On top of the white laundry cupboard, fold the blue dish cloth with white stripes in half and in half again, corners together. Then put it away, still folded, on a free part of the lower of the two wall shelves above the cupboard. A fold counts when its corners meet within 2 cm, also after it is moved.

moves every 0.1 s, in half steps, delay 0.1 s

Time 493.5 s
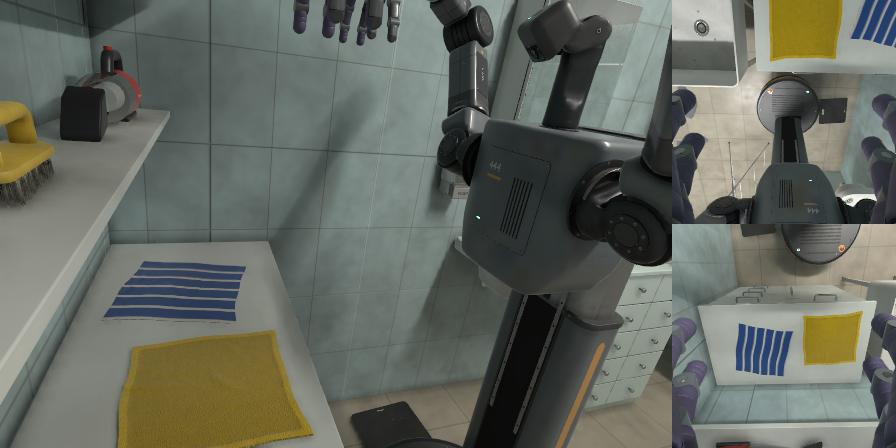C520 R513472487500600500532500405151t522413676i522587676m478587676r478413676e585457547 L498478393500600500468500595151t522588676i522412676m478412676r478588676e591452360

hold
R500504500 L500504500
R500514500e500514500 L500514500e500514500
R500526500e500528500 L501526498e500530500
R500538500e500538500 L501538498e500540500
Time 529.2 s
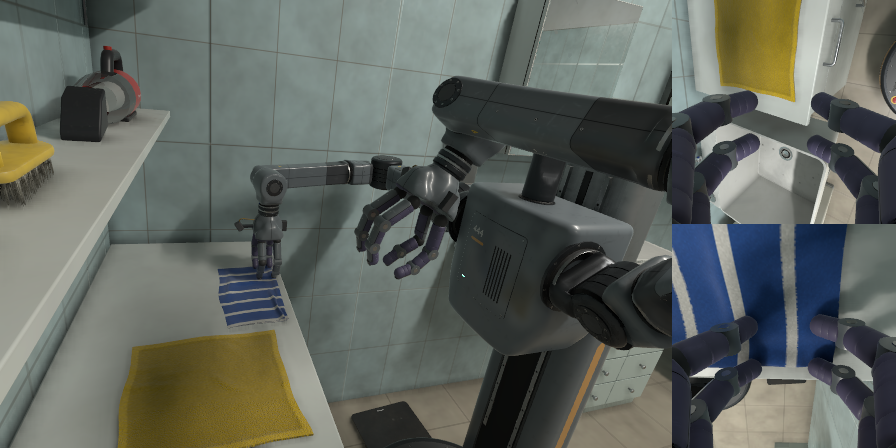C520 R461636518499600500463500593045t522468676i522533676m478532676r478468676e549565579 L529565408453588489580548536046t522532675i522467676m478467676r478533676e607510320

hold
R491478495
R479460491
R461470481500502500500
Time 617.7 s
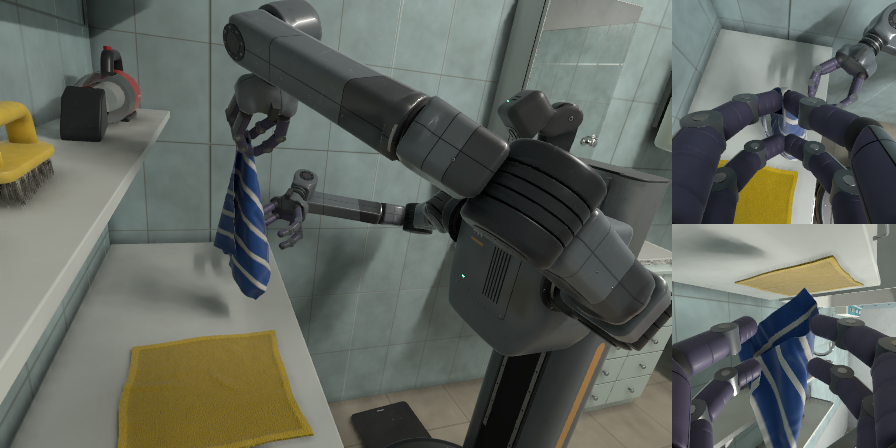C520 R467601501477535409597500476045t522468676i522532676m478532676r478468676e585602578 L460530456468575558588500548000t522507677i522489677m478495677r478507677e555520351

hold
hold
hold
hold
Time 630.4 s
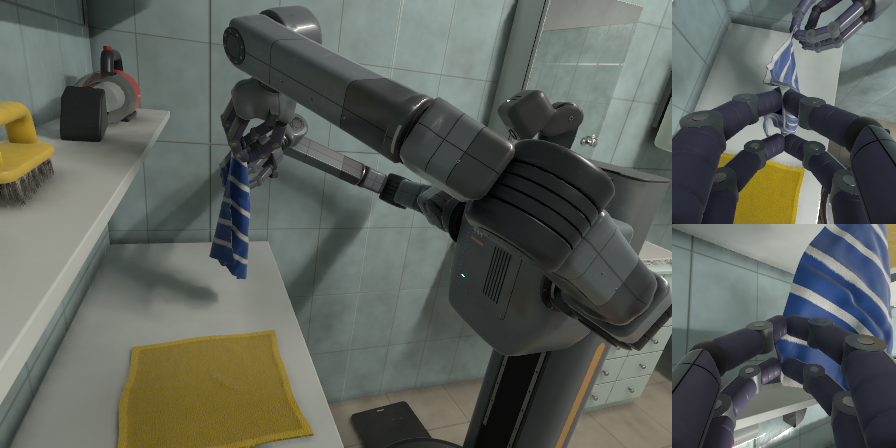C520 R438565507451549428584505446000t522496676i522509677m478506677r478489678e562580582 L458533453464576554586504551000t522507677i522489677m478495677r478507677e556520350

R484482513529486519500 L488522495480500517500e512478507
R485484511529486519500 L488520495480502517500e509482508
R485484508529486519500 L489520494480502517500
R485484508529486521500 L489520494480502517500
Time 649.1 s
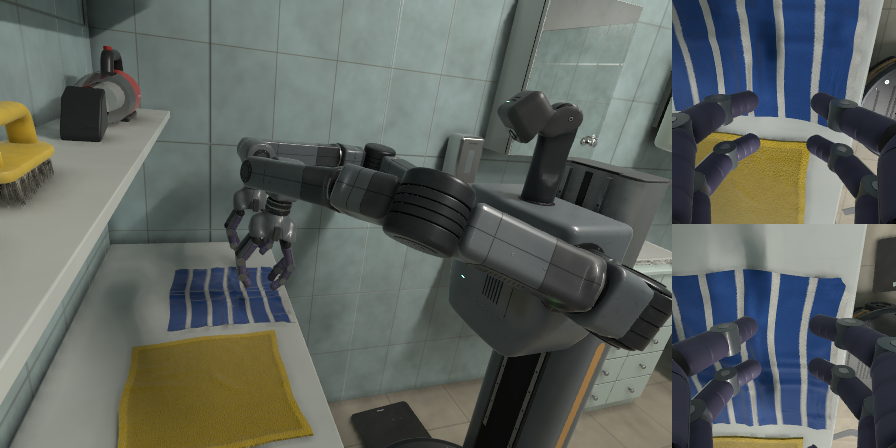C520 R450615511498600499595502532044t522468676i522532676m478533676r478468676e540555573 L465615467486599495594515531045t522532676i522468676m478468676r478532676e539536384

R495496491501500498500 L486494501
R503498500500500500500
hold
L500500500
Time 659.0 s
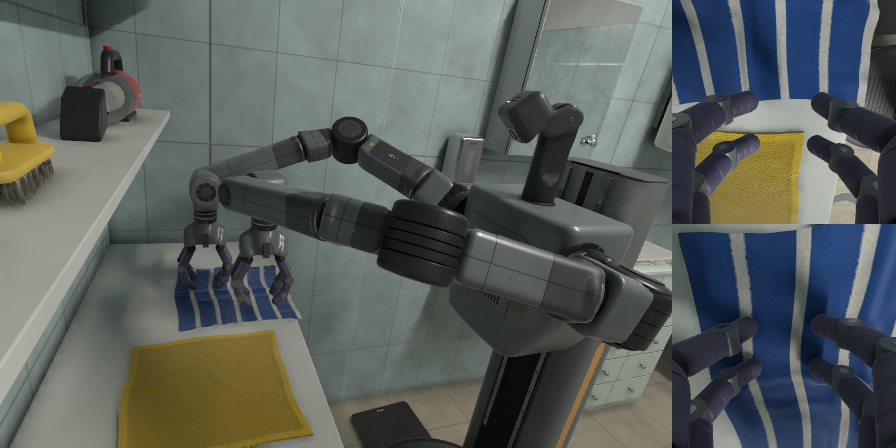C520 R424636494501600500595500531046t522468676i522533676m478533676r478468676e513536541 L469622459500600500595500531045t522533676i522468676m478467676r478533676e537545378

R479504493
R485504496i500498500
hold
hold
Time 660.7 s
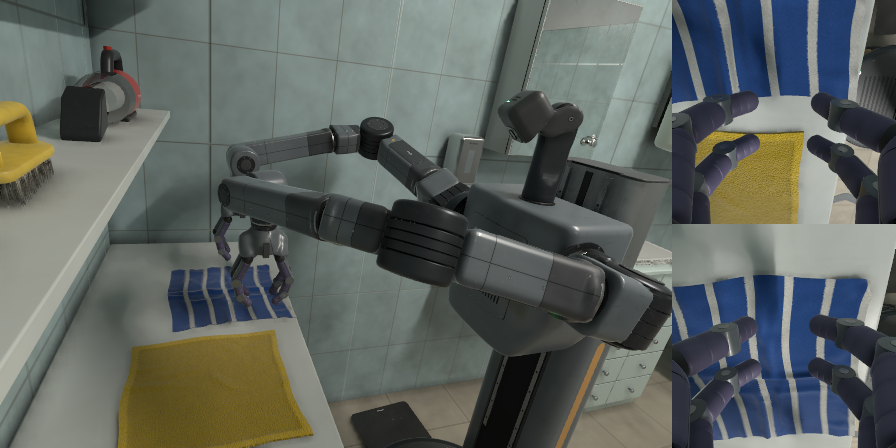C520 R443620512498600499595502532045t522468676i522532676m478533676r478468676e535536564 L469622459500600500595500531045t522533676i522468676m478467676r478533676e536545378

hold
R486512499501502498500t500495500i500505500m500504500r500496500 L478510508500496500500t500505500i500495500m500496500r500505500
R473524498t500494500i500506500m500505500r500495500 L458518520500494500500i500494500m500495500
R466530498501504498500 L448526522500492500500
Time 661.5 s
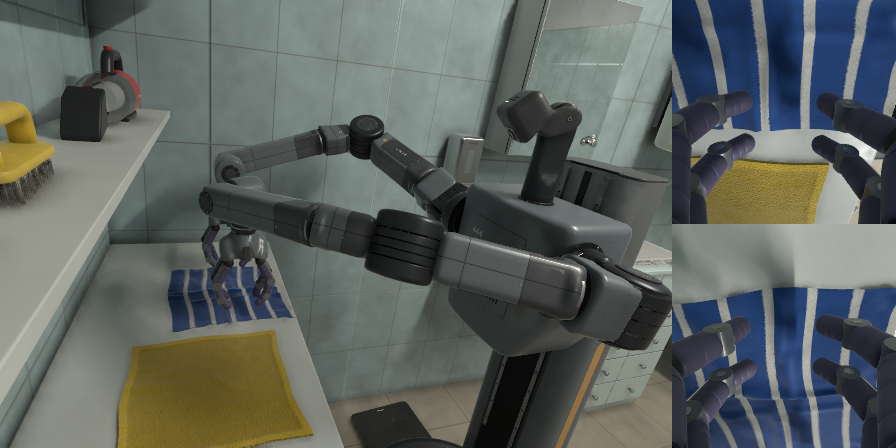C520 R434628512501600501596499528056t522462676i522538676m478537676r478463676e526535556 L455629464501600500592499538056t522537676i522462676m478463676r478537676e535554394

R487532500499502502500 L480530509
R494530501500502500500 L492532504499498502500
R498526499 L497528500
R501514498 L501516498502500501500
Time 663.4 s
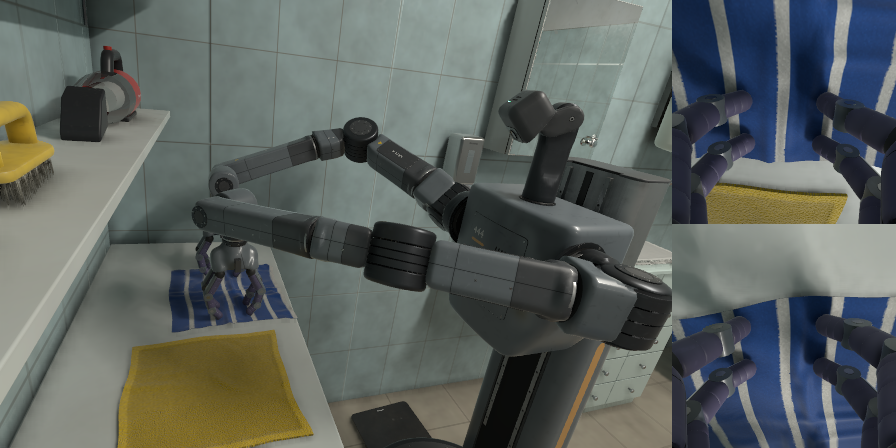C520 R431637513500600500596500527056t522462676i522538676m478537676r478463676e522537553 L451636465500600500591500541056t522537676i522462676m478462676r478538676e535561401

Rt500505500i500495500m500496500 Lt500495500i500506500m500505500
Rt500505500i500495500m500496500r500505500 Lt500495500i500506500m500505500r500495500
Ri500495500m500496500r500504500 Lt500495500i500506500m500505500r500495500
Rt500504500i500495500m500496500r500504500 Lt500495500i500506500m500505500
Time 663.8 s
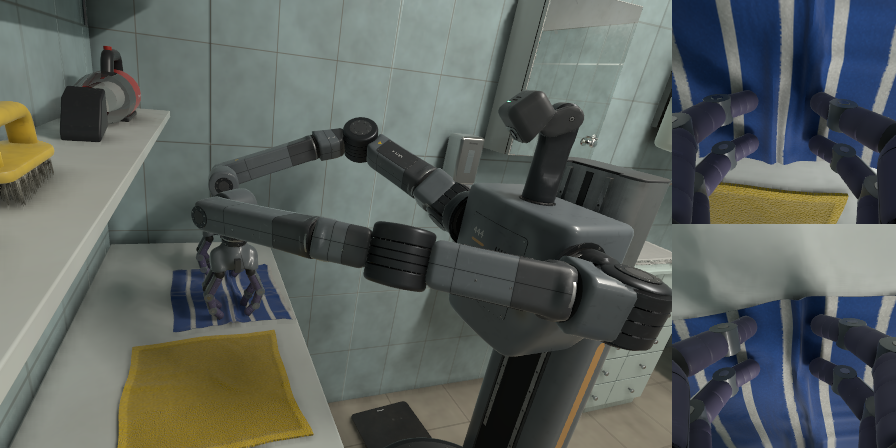C520 R431637513500600500596500527045t522468676i522533676m478533676r478467676e522537553 L451637465500600500591500541043t522531676i522468676m478467676r478534676e535561401

Rt500504500i500495500m500496500r500504500 Lt500495500i500506500m500505500r500496500
R502508501t500504500i500495500m500496500r500504500 Lt500495500i500505500m500505500r500496500
Rt500504500i500495500m500496500r500504500 L500510500t500495500i500505500m500505500r500496500
Rt500504500i500496500m500496500r500504500 Lt500495500i500505500m500505500r500496500
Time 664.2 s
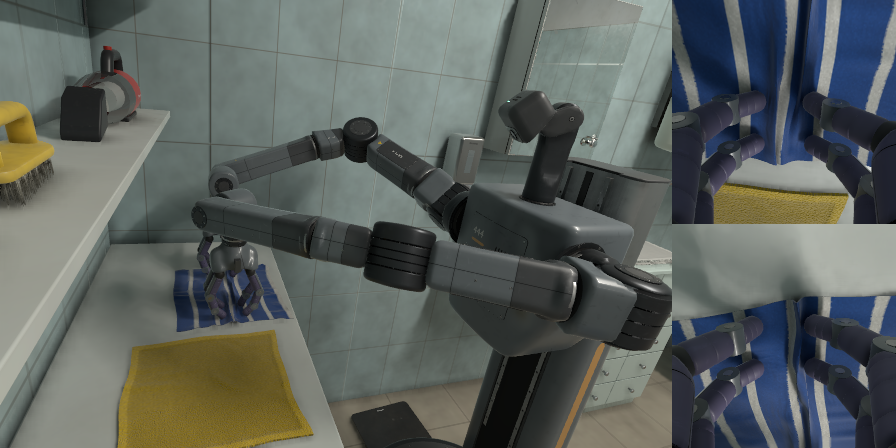C520 R431637513500600500596500527035t522473676i522528676m478529675r478470675e522537553 L451637465500600500591500541032t522525676i522474676m478472676r478530676e535561401

Rt500504500i500496500m500496500 Lt500495500i500505500m500505500r500496500
R499506502t500504500i500496500m500496500r500504500 Lt500495500i500505500m500504500r500496500
Rt500504501i500496501m500496501r500503501 Lt500496500i500505500m500504500
Rt500504501i500496501r500503501 Lt500496500i500505500m500504500r500497500
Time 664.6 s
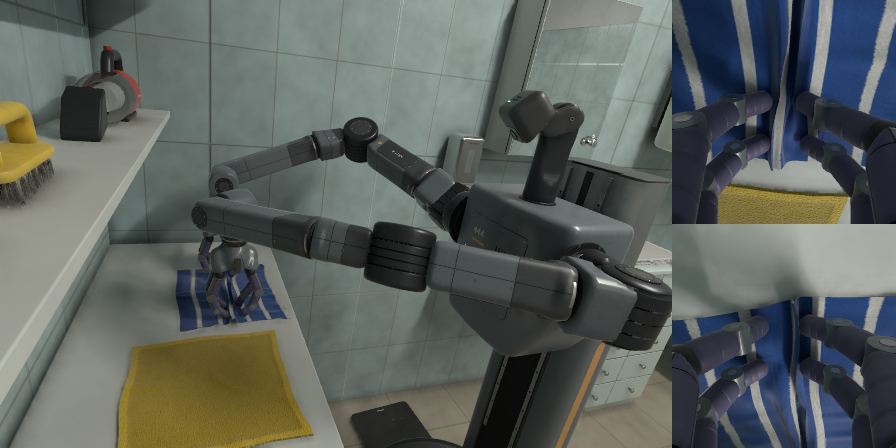C520 R431637513500600500596499527025t522478676i522523675m478524675r478474675e522537553 L451637465500600500591500541020t522519676i522480676m478478676r478525675e535561401

R502508501t500505500i500496500m500496500r500504500 Lt500496500i500504500m500504500r500497500
R502508501t500506499i500494500m500495500r500505500 Lt500496501i500504501m500504501r500497501
Rt500506499i500495500m500495500 Lt500496501i500504501m500503501r500497501
Rt500505500i500495500m500496500r500504500 Lt500496500i500505500m500504500r500497500
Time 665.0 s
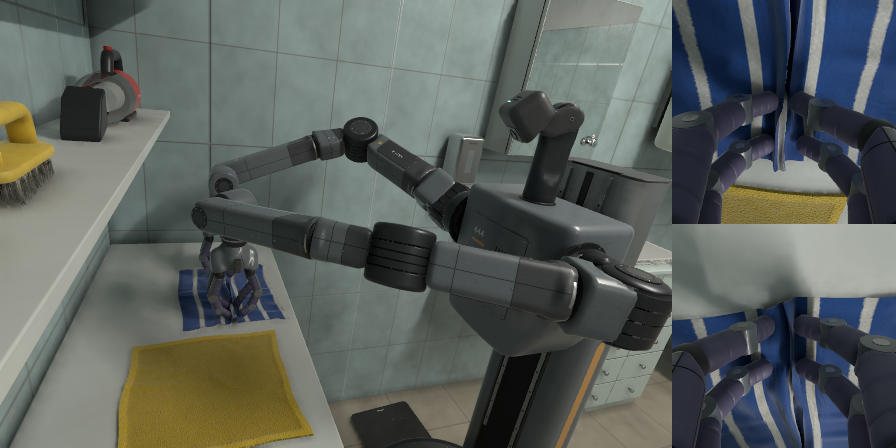C520 R431637513500600501596499527013t522484676i522517676m478519676r478479675e522537553 L451637465500600501591500541008t522513676i522486676m478483675r478521675e535561401

R499506502t500504500i500495500m500495500r500504500 L500512497t500494499i500506499m500505500r500495500
Rt500504500i500495500r500504500 Lt500499499i500507499m500505500
Rt500505500i500495500m500496500r500504500 Lm500504501r500496501
Rt500505500i500495500m500496500r500504500 L500510500i500501500m500504501r500496501
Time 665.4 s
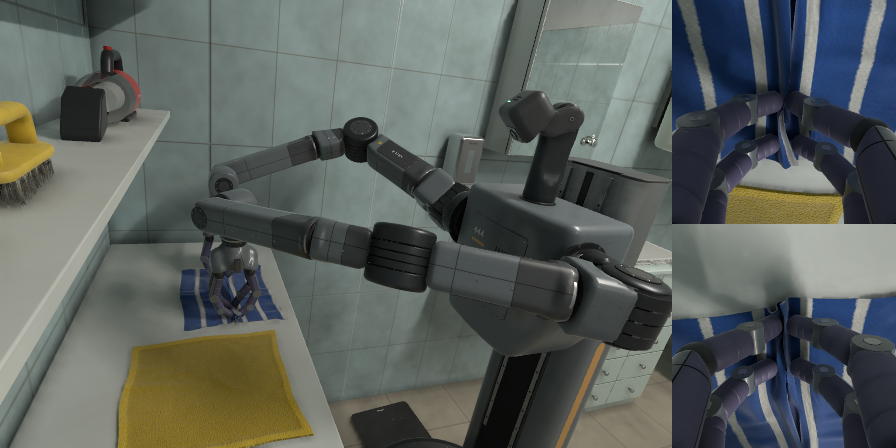C520 R431637513501600501596499527003t522490676i522512676m478514676r478484675e522537553 L451637465499600501591500541001t522510676i522489676m478487676r478517675e535561400

R499508502t500506500i500498500m500496501r500504501 Lm500505500r500496500
Rt500502499i500499499m500495500r500504500 Lm500505500r500495500
R500508503m500494500r500506500 L500508500m500505500r500495500
Rm500493499r500506499 Li500501500m500501500r500499500
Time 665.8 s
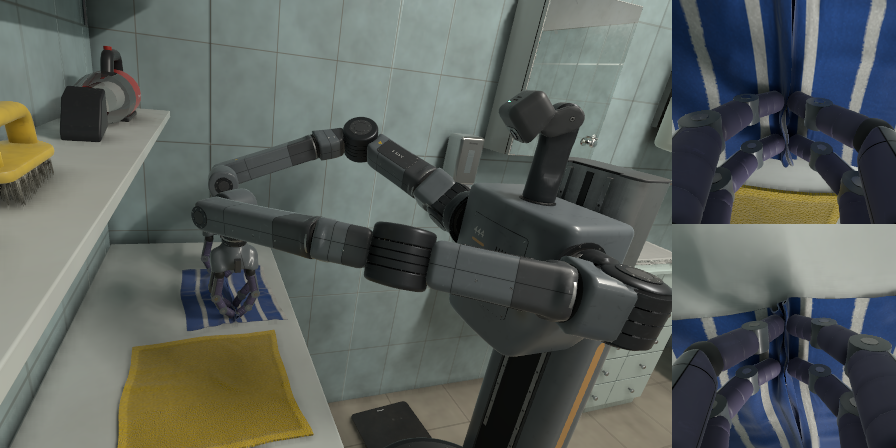C520 R431636513500600501596499527000t522492677i522512677m478511677r478487676e522537553 L451637465500600500591500541002t522512676i522490676m478493676r478513676e535561401

Rm500498499r500506499 Lt500491496i500514494m500514493r500486494
R502508501t500507497i500491496m500491496r500509496 Lt500482491i500527486m500527485r500474486
Rt500516493i500478490m500478489r500522489 Lt500476487i500535478m500536477r500464479
R500506503t500524487i500467481m500466480r500533481 Lr500465480
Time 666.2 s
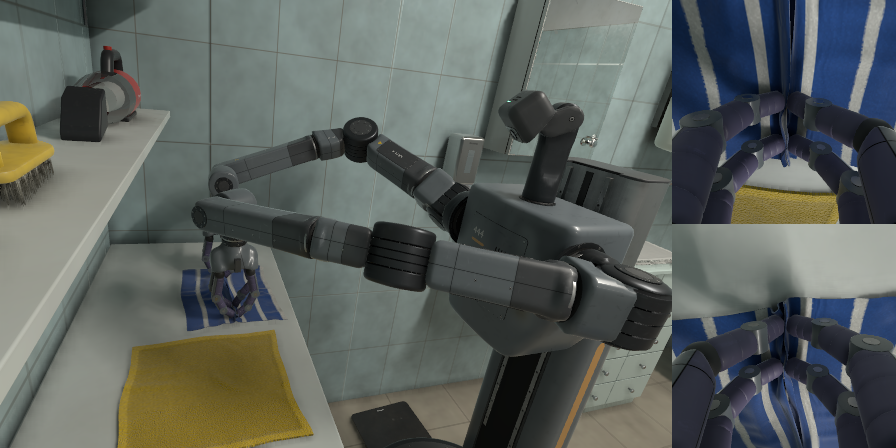C520 R431636513500600500596499527000t522493676i522512676m478509676r478490676e522537553 L451637465500600500591500541000t522511675i522492676m478493676r478512676e535561401

Rt500525486i500464479m500464478r500535479 Lm500535478
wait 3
Rt500520488i500469482m500469482r500530482 Lt500481490i500530482m500530482r500470483
Rt500500496i500491493m500492493r500508493 Lt500499497i500507494m500507494r500491494
Rt500479500i500517500m500520500r500482500 Lt500520501i500480500m500479500r500517500
Rt500471501i500528501m500530501r500472501 Lt500526501i500470501m500469501r500526501
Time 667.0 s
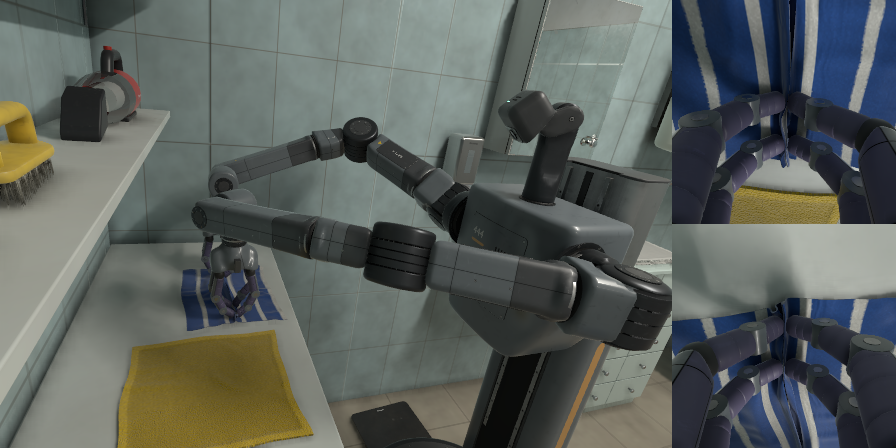C520 R431637513501600501596499527000t522491674i522510674m478509674r478489674e522537553 L451637465500600500591500541001t522512674i522492674m478492674r478512674e535561401

Rt500470502i500530503m500533502r500469502 Lt500529502i500468502m500465502r500530502
Rt500478500i500520501m500526500r500474500 L501506498t500522501i500477501m500472500r500524501
Rt500494500i500510500m500517499r500483499 Lt500509500i500485500m500480499r500517500
Rt500501500i500506500m500510499r500489500 Lt500499500i500491500r500512500
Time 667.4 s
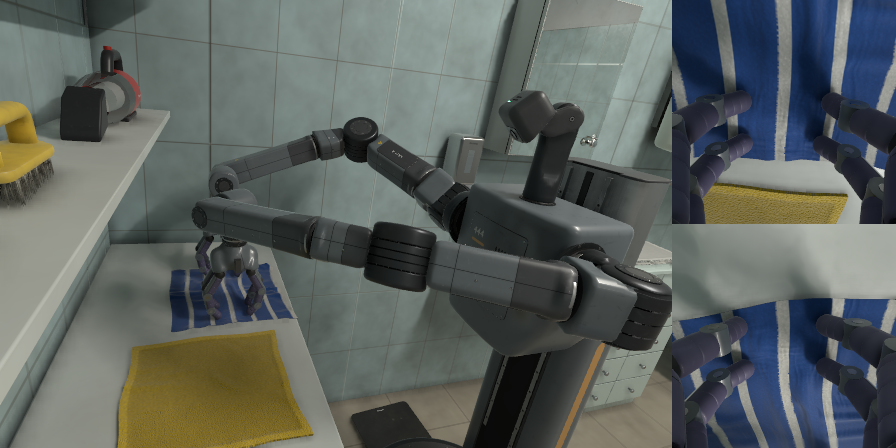C520 R431637513500600501596499527063t522457676i522539676m478543675r478458675e522537553 L451637465500600500591500541064t522544676i522460676m478457675r478540675e535561401

Rt500506499i500492498m500491499r500508499 Lt500493499i500508499m500509499r500493499
Rt500515497i500477495m500472496r500527496 Lt500484497i500525495m500530496r500474496
Rt500523494i500464490m500460491r500539491 Lt500476494i500538489m500542490r500461490
Rt500520495i500471491m500468492r500532492 L500504500t500479495i500531491m500533491r500468491
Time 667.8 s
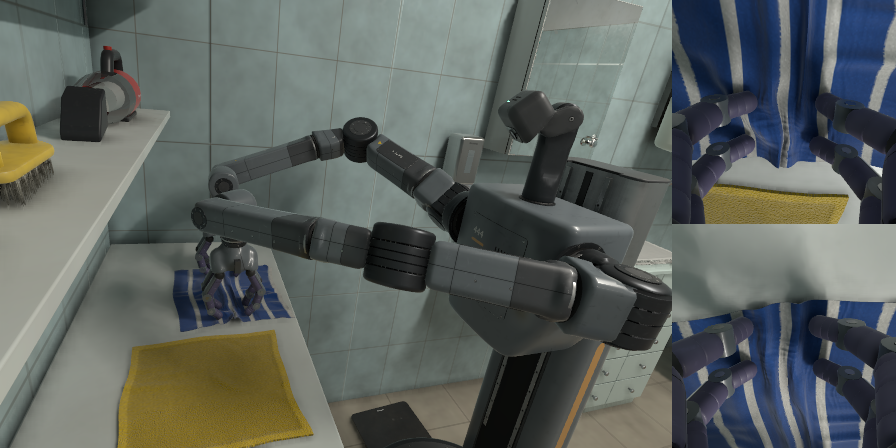C520 R431637513501600501596499527038t522469674i522525673m478530673r478470673e522537553 L451637465500600500591500541039t522532674i522474673m478470673r478528673e535561401

Rt500511498i500487497m500486497r500515497 Lt500488498i500514497m500515497r500485497
R501498498t500503502i500500503m500500503r500501503 Lt500513505i500476509m500477509r500524509
Rt500499504i500506506m500504505r500496505 Lt500522506i500466510m500464509r500537509
Rt500497503i500506505m500505504r500494504 Lt500520504i500472506m500470506r500531506
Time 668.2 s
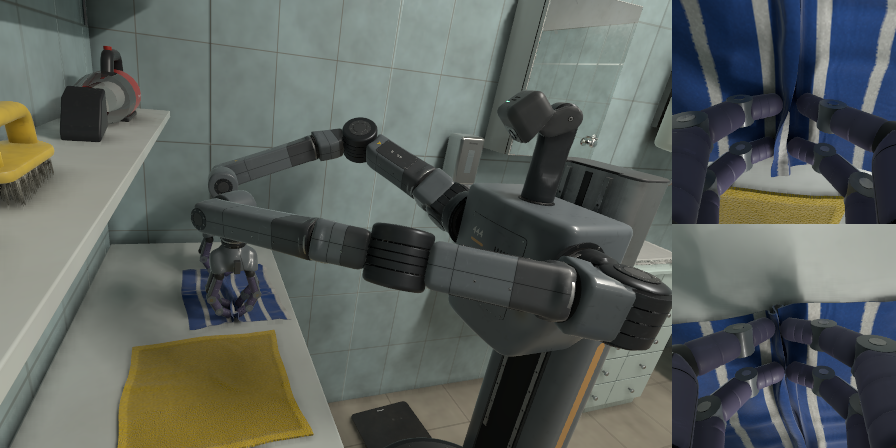C520 R431637513501600501596499527005t522483672i522508669m478511670r478490670e522537553 L450637465500600500591500541023t522524673i522481673m478479673r478520673e535561401

Rt500498502m500504503r500496503 Lt500512502m500482502r500520502
Ri500503502r500497502 Lt500503500i500495500m500491500r500511500
Rt500499501m500503502r500497502 Lr500508501
Ri500502502 Lt500499500m500495501r500506501
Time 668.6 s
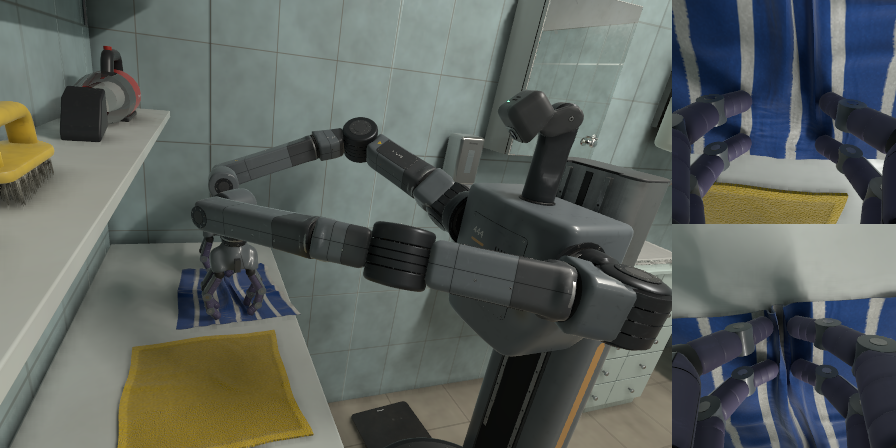C520 R431637513501600501596499527011t522482674i522513673m478516674r478484674e522537553 L451637465500600500591500541058t522540676i522462676m478459676r478541676e535561401

Rm500502501r500498501
Ri500502501m500502501 Lm500498501r500505501
Rt500499501r500498501 Lr500504501
Lm500499501r500503501
Lm500500501
Lr500502501
Lm500501500
Lm500501500r500501501
Lm500502500
L500506500r500500501
Lm500503500
Lr500500501
Lr500499501
Lm500502500
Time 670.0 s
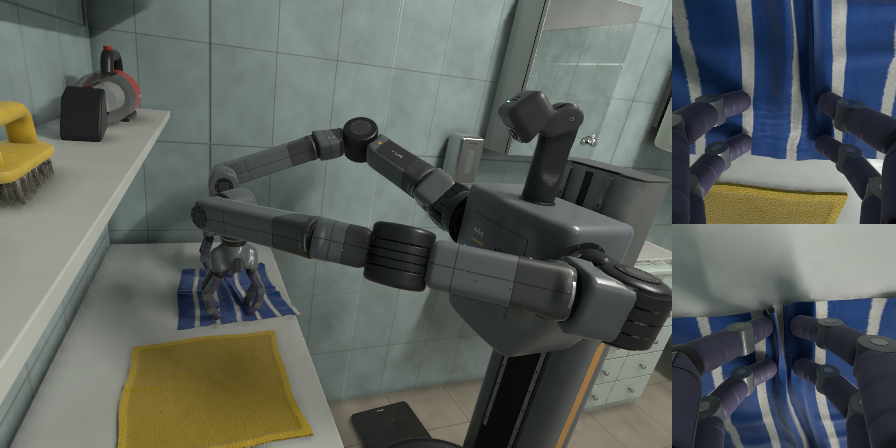C520 R431637513501600501596499527015t522481675i522515675m478518675r478483675e522537553 L451636465500600500591500541058t522539676i522461676m478461676r478540676e535561401

Lr500499500
L498508499r500499500
R500506500
Lr500498500
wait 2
Lr500498500
R500504500
Lr500498500
Lr500498500
hold
Lr500498500
hold
R500492500i500501501r500498501 Lr500498500
R504474501t500498501i500503501m500502501r500497501
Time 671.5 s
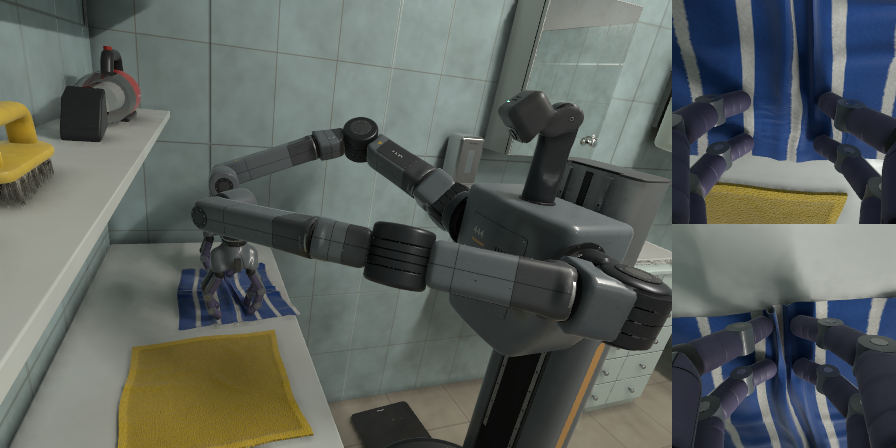C520 R431637513500600501596499527015t522481675i522515675m478518675r478483675e522537553 L451637465500600500591500541058t522539676i522461676m478462676r478539676e535561401

R517470504500498500500t500498501i500505501m500503501r500497501
R538480508499496502500i500505500m500503500r500497500 Li500500501
R555494512500496500500t500499500m500502500
R559498513498494499500 Lm500499501
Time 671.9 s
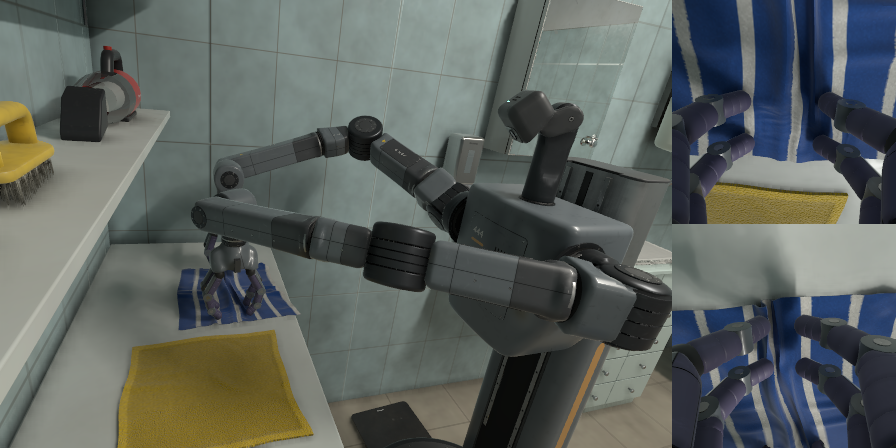C520 R435632514500600500596500528021t522479676i522520676m478520676r478480676e527536558 L451637465500600500591500541058t522539676i522461676m478462676r478538676e535561401

R551506511 Lm500499500
R535516508
R520524504501498498500
R507526501 Lr500500501
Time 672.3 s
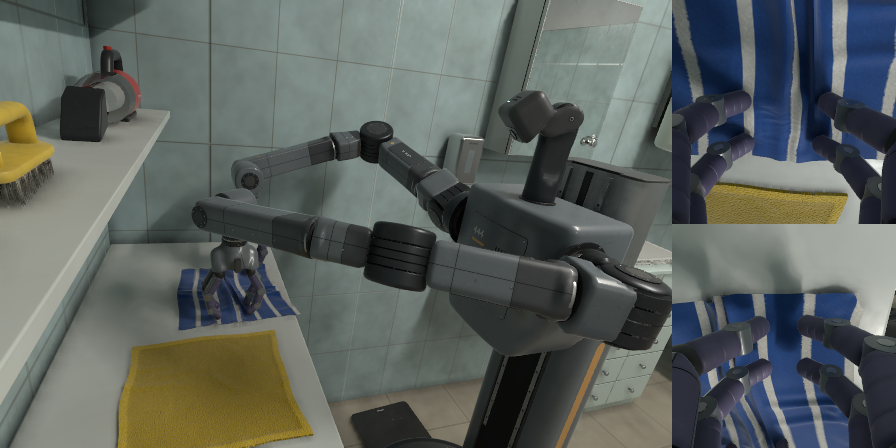C520 R446632516499600499595501531023t522479676i522521676m478521676r478479676e536539566 L451637465500600500591500541058t522539676i522461676m478462676r478538676e535561401

R503522500
Li500499500
hold
hold
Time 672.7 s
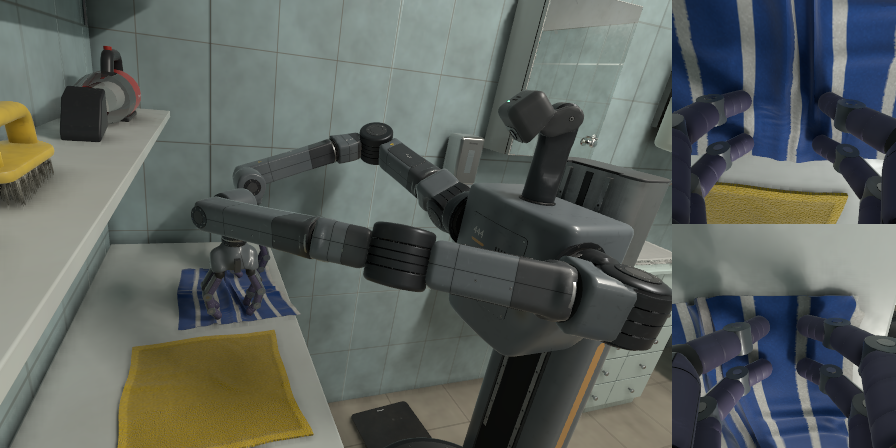C520 R448637516500600500595500532023t522479676i522521676m478521676r478479676e536540567 L451637465500600500591500541058t522539676i522461676m478461676r478538676e535561401

R502504501
R509506505 Lr500501500
R518506507m500501500
R522506508i500501501
R522506508m500502501 Lr500502501
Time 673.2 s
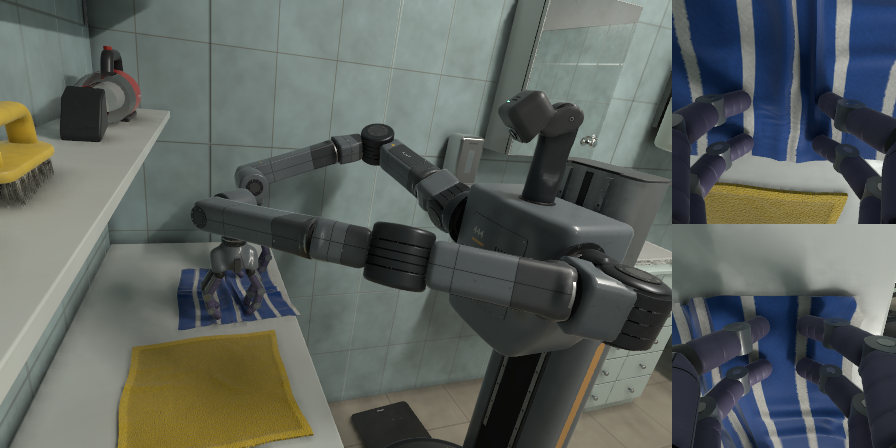C520 R449637517500600500595500532023t522479676i522521676m478520676r478478676e538541568 L451637465500600500591500541058t522539676i522461676m478461676r478538676e535561401

R521506509
R522506508i500503501m500502501
R522506508t500499500
R521508507r500500501
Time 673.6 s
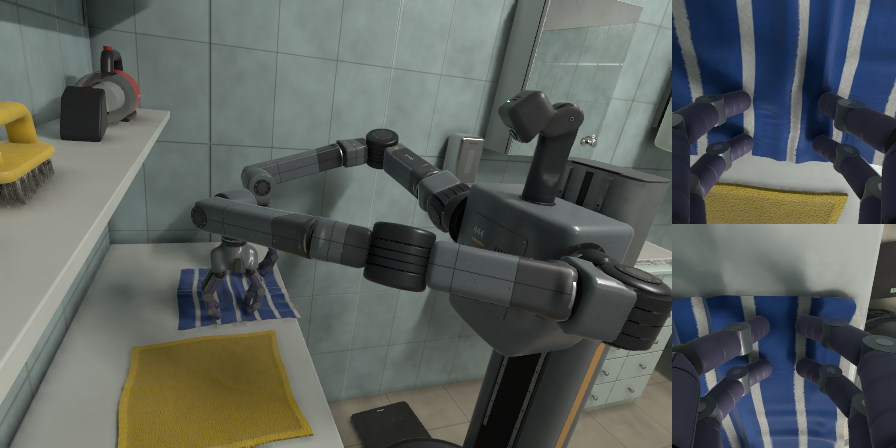C520 R453637518499600500595501532022t522479676i522520676m478521676r478478676e542545572 L451637465500600500591500541058t522539676i522461676m478461676r478538676e535561401

Rm500503501
R506508502i500504501 Lr500503501
R503508503t500501500
Rm500503501
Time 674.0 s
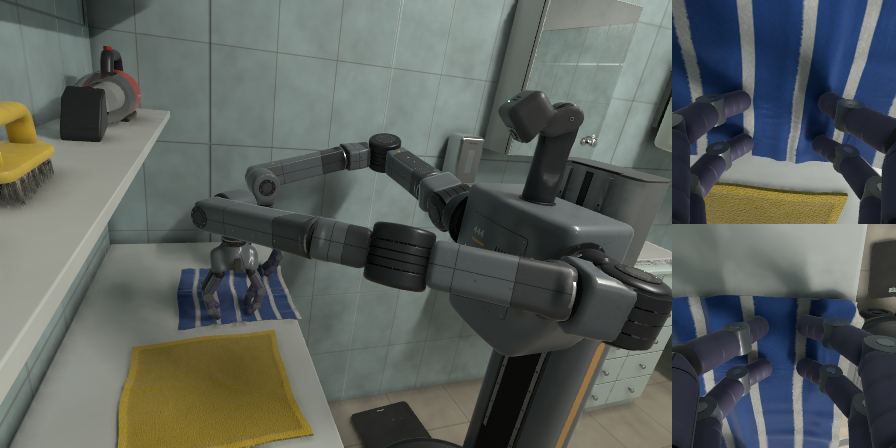C520 R456636519499600500595501532024t522478676i522521676m478521676r478478676e544548574 L451637465500600500591500541058t522539676i522461676m478461676r478538676e535561401

R502506501 L500506500
R502500501 L500500500m500500501
R502494501 L500492500
R500492500 Lr500503500
R500494500i500499500m500499500 Lm500500499r500500499
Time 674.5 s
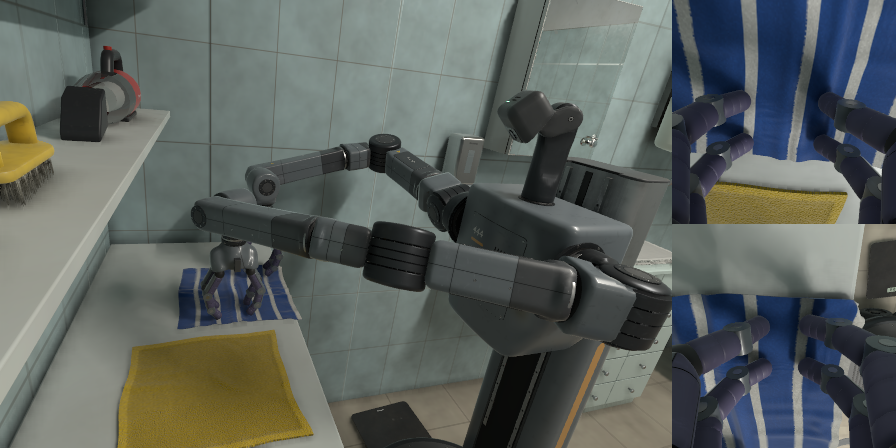C520 R457636520500600500595500532025t522479676i522523676m478523677r478478677e545548575 L451636465500600500591500541059t522539676i522461676m478461676r478540677e535561401

Ri500498499m500498499r500500499 L501498498m500500499r500499499
Lr500498500
Lr500499500
hold
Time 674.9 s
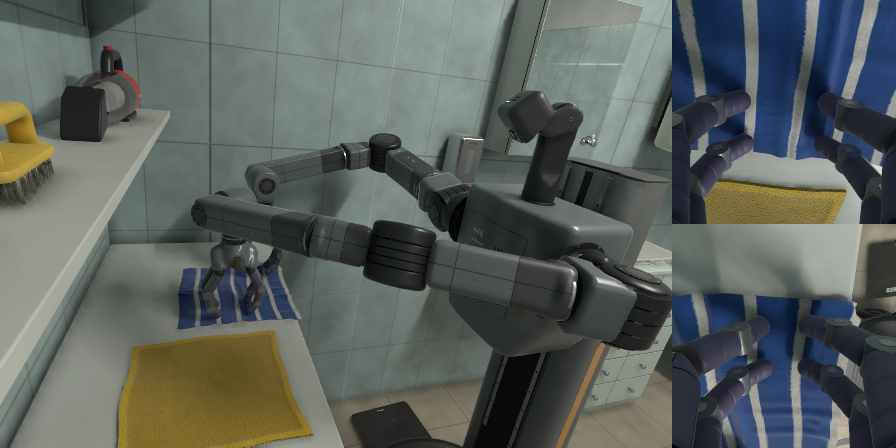C520 R457635520500600500595500532024t522479676i522522676m478522676r478479676e545548574 L451635465500600500591500541059t522539676i522461676m478461676r478539676e535560400

R497490497t500505500i500496500m500495500r500505500 L500492500t500491500i500509500m500508500r500492500
R489474494499500502500 L502478501t500488500i500512500m500512500r500488500
R475470492t500504500i500496500 L504474501500502500500t500487500i500513500m500512500r500488500
R459482490i500499500m500499500r500501500 L506484499t500487500i500513500m500512500r500488500
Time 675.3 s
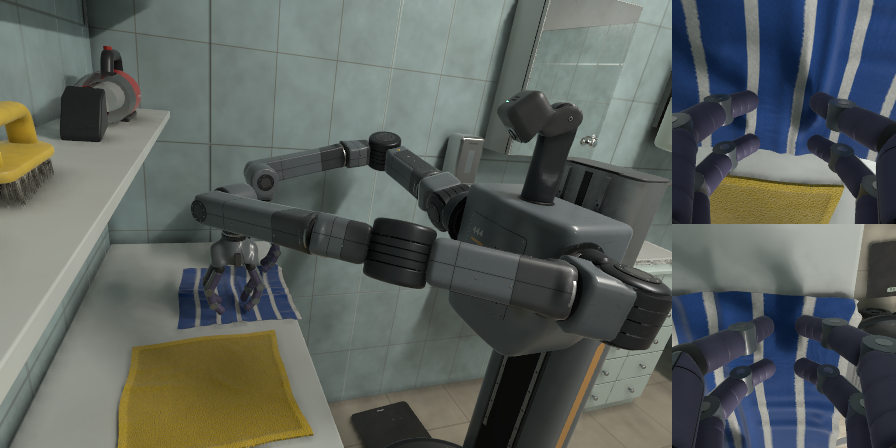C520 R455632519500600499595501532016t522483676i522519676m478518676r478482676e544546574 L451632465500600500591500540040t522529676i522470676m478470676r478531676e535559400

R449494486t500505498i500494498m500494498r500506498 L504494501500504500500t500488500i500513500m500512500r500488500
R443498484t500501500i500498500m500499500r500501500 L506496502t500494500i500506500m500510500r500494500
R443498484500500500500t500502499i500497499m500496499r500504499 L507496504500504500500t500497500i500505500m500505500r500494500
R445496485t500498501i500501501m500501501r500498501 L507494504t500497499i500504499m500502499r500496499
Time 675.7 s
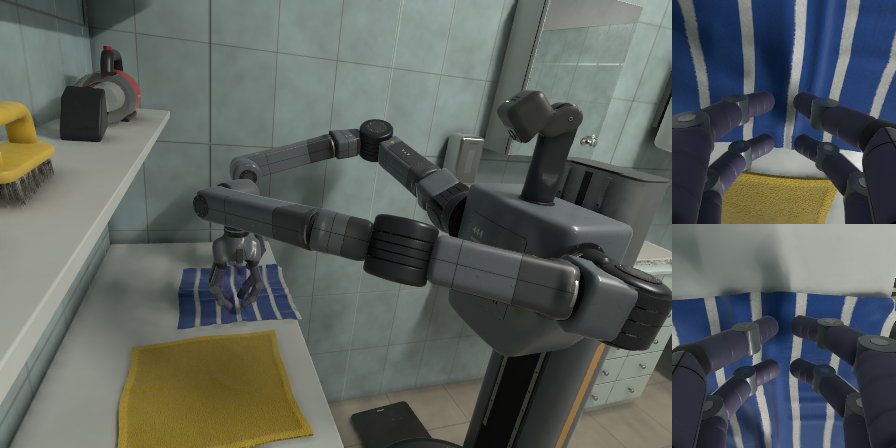C520 R443630516500600500595500532010t522486675i522515675m478515675r478486675e535538565 L452631465500600500592500538016t522517676i522482676m478483676r478519676e535557399

R459496487m500501501 L506496502500502500500t500494498i500509497m500506498r500492497
R481498495r500498501 L503498500t500499500i500501500m500501500r500498500
Lt500502501
Lt500503501
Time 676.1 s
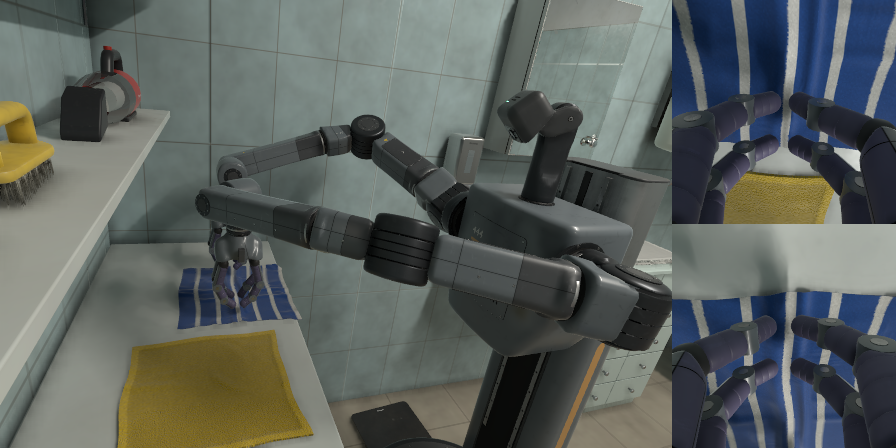C520 R436630514501600500595500532012t522485676i522516676m478515676r478484676e528535558 L453630466500600500593500537007t522514675i522487675m478486675r478514675e535556398

hold
hold
hold
L500500497
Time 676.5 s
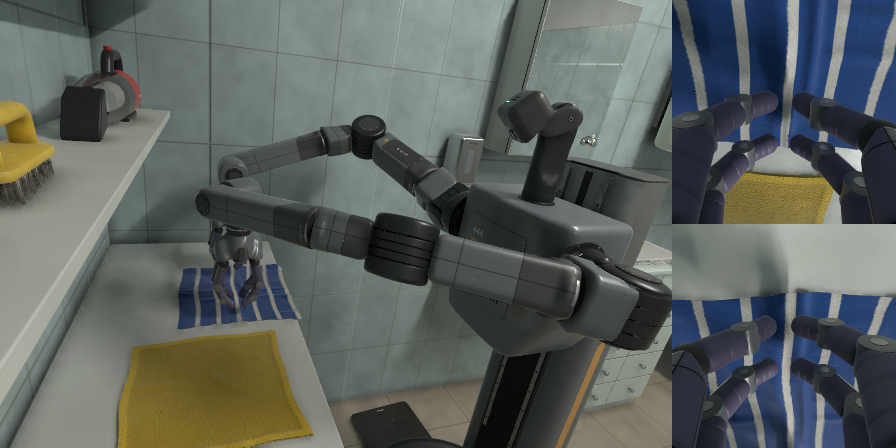C520 R436630514500600500595500532012t522485676i522516676m478515676r478484676e528535558 L453630466500600500593500537011t522516676i522485676m478485676r478515676e535556398

hold
R501500498
hold
hold
R506514502500508500500 L504516501498506499500
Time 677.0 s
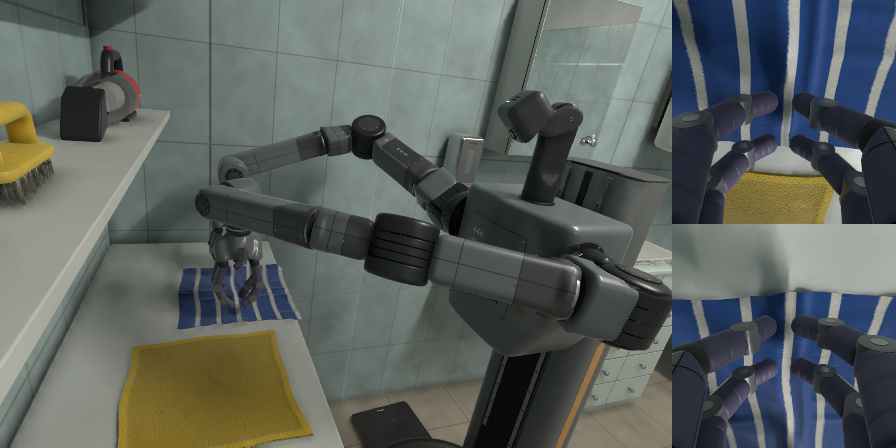C520 R436630514500600500595500532012t522485676i522516676m478515676r478484676e528535558 L453630466500600500593500537012t522516676i522485676m478485676r478515676e535556398

R511530506502516501500 L507530504498510499500
R509534505500512500500 L507534504500508500500
R504526501500506500500 L504528501
R501514498 L501516498
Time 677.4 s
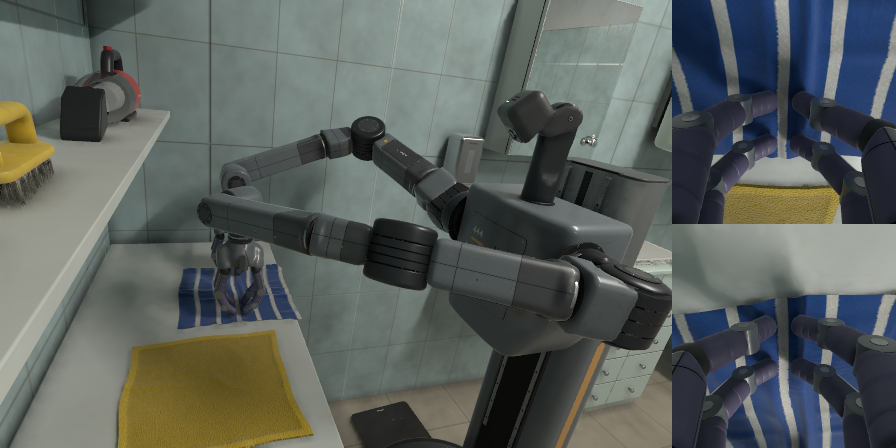C520 R438636515500600500597500524012t522485676i522516676m478515676r478484676e529536559 L454636466500600500595500532012t522516676i522485676m478485676r478515676e534559398

hold
R500504500m500501500 Li500499500r500501500
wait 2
L498506499
Ri500499500
Li500499501m500499501
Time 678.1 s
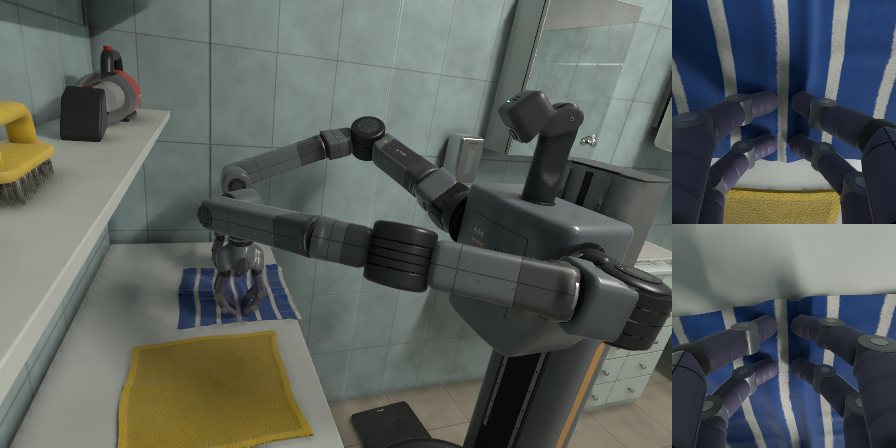C520 R438637515499600500597500523012t522485676i522516676m478515676r478484676e528536559 L454637466500600500595500532011t522516676i522485676m478485675r478515676e534559398

Li500498501
Rt500499500i500500501m500502501 Lr500502501
hold
Rt500504500i500496500m500497500r500504500 L500508500t500496500i500503500m500503500r500497500
R500506500i500495500m500496500r500505500 Lt500495500i500504500m500504500r500496500
Rt500505500i500495500m500495500r500505500 Lt500495500i500505500m500505500r500496500
Rt500505500i500495500m500496500r500505500 Lt500496500i500504500m500504500r500496500
